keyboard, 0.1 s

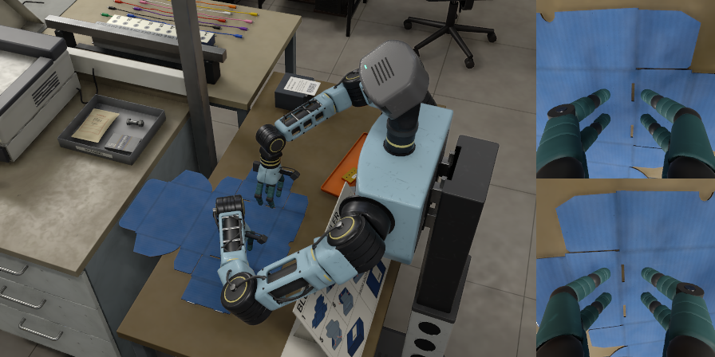R -49 1444 1296, -5 99 -11, -37 -12 -92, 37, tips 18 -26 131, 19 27 131, -19 28 131, -19 -27 131. L -134 1444 1085, 4 99 10, -37 11 -92, 37, tips 18 26 131, 19 -27 131, -19 -28 132, -19 28 132. Base. Camera 1491, -3 72 69, 100 4 0

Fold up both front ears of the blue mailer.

R> d4 w2 k2 j1 x6 index 0 -2 0 middle 0 -3 0 ring 0 2 0 L> d2 s5 i2 l1 x4 thumb 0 2 0 index 0 -2 0
